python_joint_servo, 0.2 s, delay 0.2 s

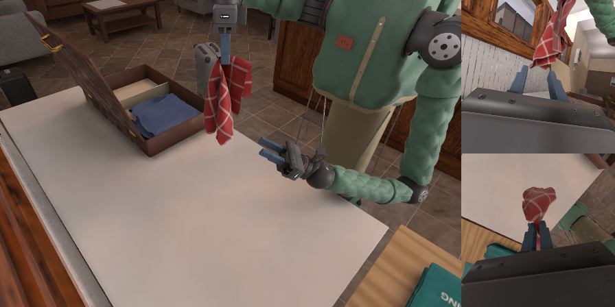R joints 106 36 -84 105 107 -101 116, 706 -78 462, 0 0 -100, -70 -72 0, 8. L joints 2 15 -20 124 -65 15 90, 661 33 225, 61 -62 50, -71 -70 0, 40. Torso joints 684. Base. Camera 1146 394 736, -52 -53 -67, -72 69 1
right.servo_j([1.859, 0.626, -1.467, 1.840, 1.864, -1.763, 2.025])
right.gripper.move(0.008)
left.servo_j([0.040, 0.260, -0.349, 2.156, -1.127, 0.257, 1.564])
left.gripper.move(0.040)
torso.move(0.684)
base.move(0.000, 0.000, 0.000)

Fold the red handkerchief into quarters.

right.servo_j([1.859, 0.625, -1.467, 1.841, 1.865, -1.763, 2.028])
right.gripper.move(0.006)
left.servo_j([0.041, 0.263, -0.348, 2.157, -1.125, 0.256, 1.566])
